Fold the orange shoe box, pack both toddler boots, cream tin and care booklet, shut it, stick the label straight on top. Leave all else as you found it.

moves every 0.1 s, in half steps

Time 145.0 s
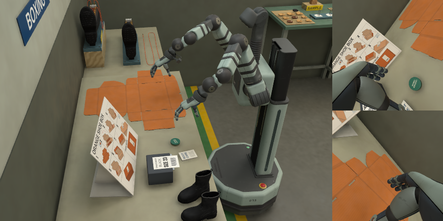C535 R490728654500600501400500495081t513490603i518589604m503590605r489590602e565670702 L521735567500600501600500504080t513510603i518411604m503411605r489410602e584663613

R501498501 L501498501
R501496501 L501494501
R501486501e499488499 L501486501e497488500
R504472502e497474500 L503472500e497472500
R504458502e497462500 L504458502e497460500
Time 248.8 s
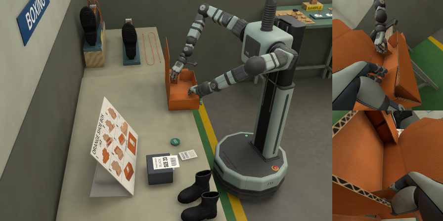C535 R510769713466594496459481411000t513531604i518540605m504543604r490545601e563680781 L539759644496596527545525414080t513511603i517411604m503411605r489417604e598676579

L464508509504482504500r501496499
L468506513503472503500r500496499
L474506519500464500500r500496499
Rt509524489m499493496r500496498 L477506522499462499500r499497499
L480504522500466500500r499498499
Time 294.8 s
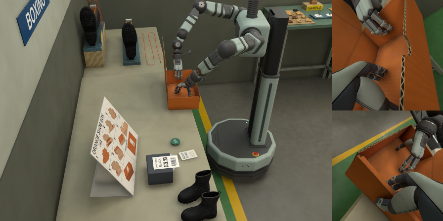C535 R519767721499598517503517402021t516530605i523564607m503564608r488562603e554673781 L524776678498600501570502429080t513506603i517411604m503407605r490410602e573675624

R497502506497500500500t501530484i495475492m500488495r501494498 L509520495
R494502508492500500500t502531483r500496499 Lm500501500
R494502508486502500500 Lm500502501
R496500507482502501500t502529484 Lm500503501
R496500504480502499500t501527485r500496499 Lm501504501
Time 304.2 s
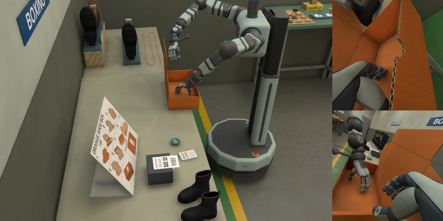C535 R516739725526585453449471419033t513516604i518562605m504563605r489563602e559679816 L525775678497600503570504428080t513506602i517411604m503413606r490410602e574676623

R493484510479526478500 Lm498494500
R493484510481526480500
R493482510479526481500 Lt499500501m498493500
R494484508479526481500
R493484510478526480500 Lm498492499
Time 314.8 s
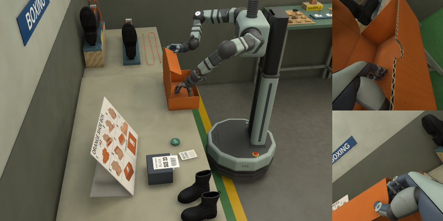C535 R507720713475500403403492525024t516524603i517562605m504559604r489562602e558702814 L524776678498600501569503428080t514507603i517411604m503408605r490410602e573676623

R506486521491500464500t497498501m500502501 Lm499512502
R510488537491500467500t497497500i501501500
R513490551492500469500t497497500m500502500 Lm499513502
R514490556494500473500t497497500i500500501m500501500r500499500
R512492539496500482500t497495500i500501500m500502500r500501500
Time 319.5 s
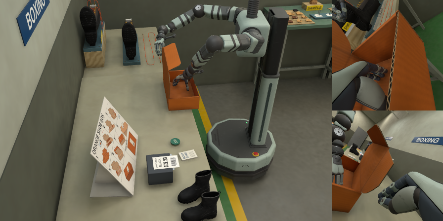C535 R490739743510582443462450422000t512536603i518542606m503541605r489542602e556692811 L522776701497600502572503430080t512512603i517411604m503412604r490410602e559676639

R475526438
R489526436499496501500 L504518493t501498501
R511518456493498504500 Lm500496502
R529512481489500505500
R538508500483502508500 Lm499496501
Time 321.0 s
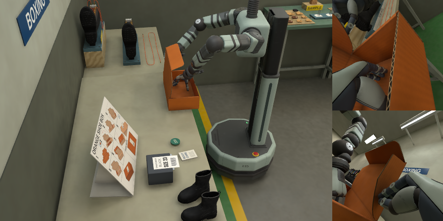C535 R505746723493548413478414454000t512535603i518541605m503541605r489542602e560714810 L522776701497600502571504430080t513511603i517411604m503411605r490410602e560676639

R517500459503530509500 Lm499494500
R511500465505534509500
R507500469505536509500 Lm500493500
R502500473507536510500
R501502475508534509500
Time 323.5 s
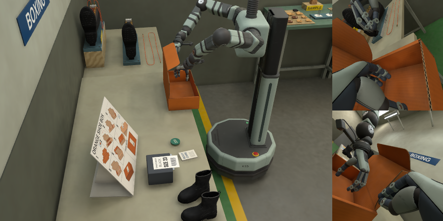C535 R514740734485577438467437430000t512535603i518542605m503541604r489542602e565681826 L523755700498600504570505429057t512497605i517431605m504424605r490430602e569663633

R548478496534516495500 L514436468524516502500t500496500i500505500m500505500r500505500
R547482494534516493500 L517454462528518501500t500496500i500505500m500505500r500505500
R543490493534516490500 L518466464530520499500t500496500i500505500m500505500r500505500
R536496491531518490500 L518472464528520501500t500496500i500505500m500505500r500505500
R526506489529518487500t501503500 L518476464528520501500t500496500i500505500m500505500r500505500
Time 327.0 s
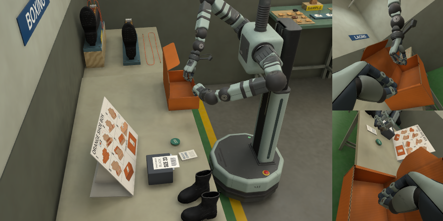C535 R533744664500600501440500420000t512535604i518542606m503541605r489542602e560647735 L541735615501581558550550429000t512465604i518458605m504457605r490458602e615680554

B500510504
hold
hold
L503498503
hold
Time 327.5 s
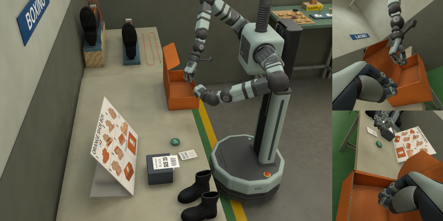C535 R533744662500600500441500420000t512535604i518542606m503541605r489542602e560647733 L542735613500582558550550429000t512465604i518458605m504457605r490458602e616680551

Rt500502499
Lt501497499i500502499
hold
hold
R487536507t500499500i500501500m500503501r500503501 L460500499
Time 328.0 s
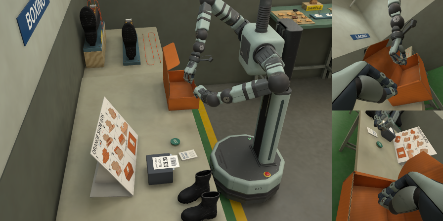C535 R533744661500600500441500419000t512535603i518542606m503541605r489542602e560647732 L542735612500581558551550430000t511466604i518460605m504457605r490458602e617681551

R473576509t500482503i502518503m499515504r499514503 L419504496
R461598512500502500500t500464502i501538501m499538503r499539502 L395510500
R463596513t501457499i501544499m500541501r499542499 L392508503500502500500
R480586511i499533496m501530498r501532497 L399506504
R496574507i499519495m501515497 L405506507499500501500
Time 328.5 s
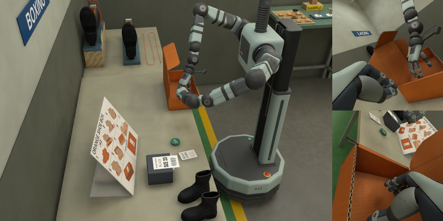C535 R525766663500600500440500420073t512496605i519581607m503581608r488584604e550663729 L517737612502581558550550429000t511466604i518460605m504457605r490458602e592681560

R501556504m500508497r501506498 L405508510t501497499i500499500
R501540501i499505498 L409508514
R500532503m500503499 L440506512
R501526501 L479502506i501499500
R504514502
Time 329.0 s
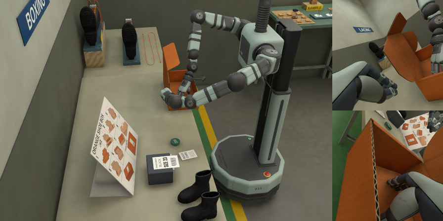C535 R525776663499600499440499420081t513489603i518586605m503588604r489590602e547672727 L499739614502581558550550429000t511467604i518460605m504457605r490458602e577691570

R506514503m500502501
Ri500504499
Ri500505498m501502501
Rm501503501
Rt501501500i500501499
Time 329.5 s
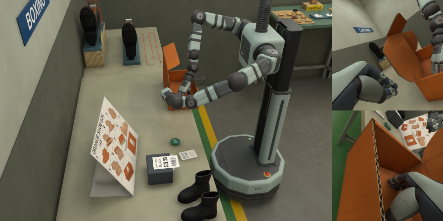C535 R525776663498600498440497420081t512489603i517590604m503588605r489590602e547672727 L499739614501581558550550429000t511467604i518460605m504457605r490458602e577691570

Rm501504501 L499498501
Ri500499500
Ri500500501
Rt501501500m501505501
L500500500
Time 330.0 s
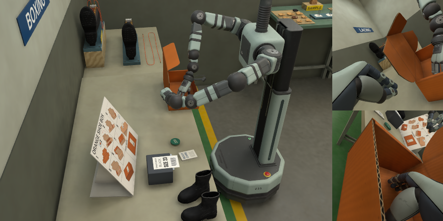C535 R525776663498600498440497420081t512489603i517590604m503588605r489590602e547672727 L499739614501581558550550429000t511467604i518460605m504457605r490458602e577691571

Rt501502500
Rt501503501
Rt502504501m501505501
Rt502505501
Rt502506501m501506500
hold
Rt501504501
Rt501502500 L497502503
R503518500 L485514525
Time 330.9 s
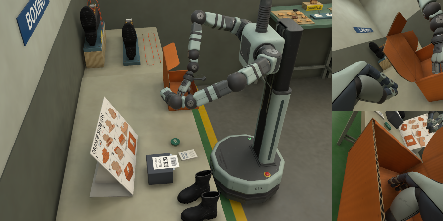C535 R525776663498600498440497420081t513491603i517589604m504591605r489590602e547672727 L498739615501581558550550429000t511467604i518460605m504457605r490458602e577691571

R503520500 L475528549
R504520502m500503500 L484532562501500501500
L500526558503500503500
Rt501504501m499500501 L523516536510500507500
Rm499499501 L539508515517500512500
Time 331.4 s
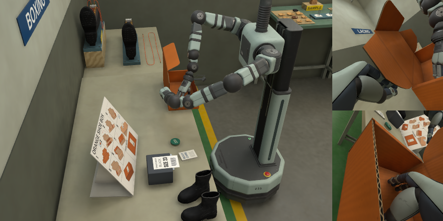C535 R525776663499600499440498420081t513490602i517589604m504594605r489590602e547672727 L499745627498579562548555432000t511467604i518460605m504457605r490458602e573695574

Rm499498501 L544506506524500516500
Rm500497501 L539506510526500519500
R504520504m500496501 L534506512528500521500
L531506518531502521500
Rm500496501 L529506522529502519500
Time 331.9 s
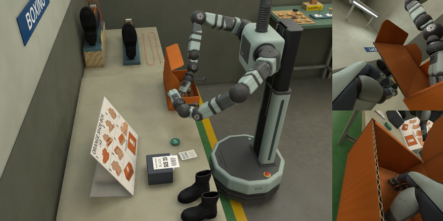C535 R525776662499600499440498420081t512489602i517589604m503593604r489590602e547672727 L507746630486560579537577448000t511467604i518461604m504457605r490458602e581705569

Rm500495502 L527506529526502519500t501497498
Rm500494502 L526502536519498515500
L523502545512494510500e511518498
Rm500493502 L516500549504482510500
L511500550498470510500
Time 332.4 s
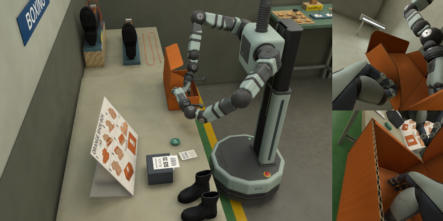C535 R525776662499600499440498420081t512489602i517589604m503593604r489590602e547672727 L512746638475548584530587460000t511467603i518462604m504458605r490458602e584712568

Rm500492503 L507500543493464510500
Rm500491503 L503500535491464508500
L499500531491464508500
Rm500490503 L495500530491464508500t501497499i501497501
L492500529491462508500
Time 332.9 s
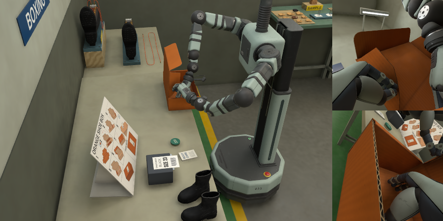C535 R525776662498600498440498420081t512489602i517589604m503592605r489590602e547673727 L511746646443550565536587466000t511467603i518461604m504458605r490458602e586709566

Rm500489502 L492500527491466508500
L494502520494478505500
Rm501489502
Rt502505501m501488502 L497500503i500498500
hold
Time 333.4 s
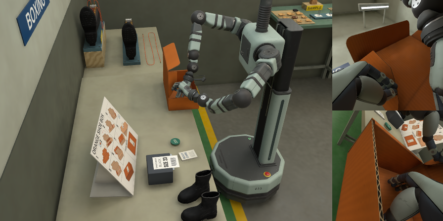C535 R525776662498600498440498420081t513489602i517589604m503592605r489590602e547673727 L510746649433550555538587468000t511467603i519461605m504458604r490458602e584711567

Rm500487502
hold
Rm500486502
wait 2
Rm500486503 Lt501497499
L501500499501504499500t501498500i501497501m500498501r499499500
L506500486504518496500t500512503i502484504m499490503r498485503
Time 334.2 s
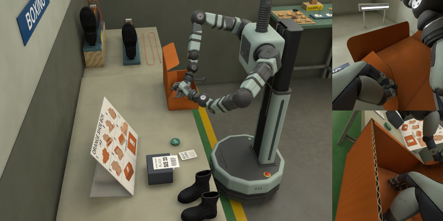C535 R524776662498600498440498420081t513489602i517589604m503591605r489590602e547673727 L510746649434550556538587468000t511467603i518461604m504458604r490458602e585711567

Rm501485502 L511500473507530493500t501529503i503463503m499466504r499465503
L511500462506534492500t501543499i503453500m500457501r498457500
L510500461506536489500i499458495r501467497
L505500459505536487500i497475494m501478496
R507514510503502497500t501504501 L500500456500534486500i497490497m500484496r502493498e503498497
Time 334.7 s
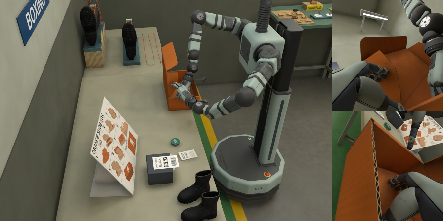C535 R524776662498600498440497420081t513489602i517589604m504590605r489590602e547673727 L513746641455550574535586463077t512507604i520415606m504418607r488414604e587707564

R502492514500510500500m500485502 L493498446493530484500
R497474520497518503500e504486518 L492494442486524483500t501500500i499498499m500498499
R491472522496528507500t500500501 L497486450476514487500m500503501
R491482525494534508500t499497500m500508499 L504478463471506492500i500501500
R494492525494536508500m500512498 L509474472466500493500
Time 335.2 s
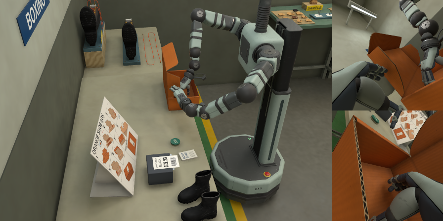C535 R522772666493600496427493432079t514491603i517589604m504577607r489590602e548670730 L512744627478565573536574444080t513510603i517410604m504409605r490410602e589699562

R491496525494536508500m500512498 L509474475465496495500
R489496527497536508500 L508474479463496496500
R489498527497536508500 L509474480462496497500
R491498525497536508500 L511474479461496496500
R491496525494536508500m500501500 L510476482466496496500
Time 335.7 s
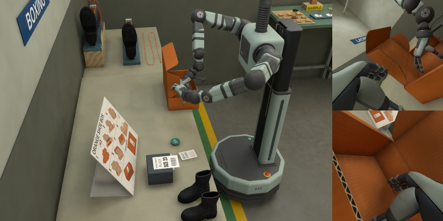C535 R519771673485599496410484460081t513490603i517589604m504589605r489590602e547671727 L514739620479586546541551424080t513511603i518411604m504410605r490410602e594680559

R489496527494536508500 L507484490480498497500
R488498525494536508500
R487498521497534508500
R485500519498528507500
R480502511498516504500
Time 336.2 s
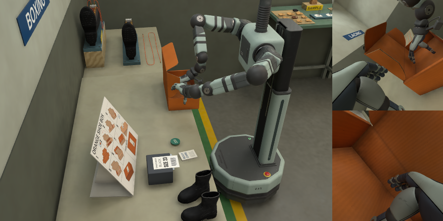C535 R515771678477597498403476489081t513490603i517589604m504590605r489590602e546676722 L515737618480590539543543421080t513511603i518411604m504410605r490410602e595676559

R474504505
R470502501
R466500499
R456500497
R445498497e497508508 L501500501
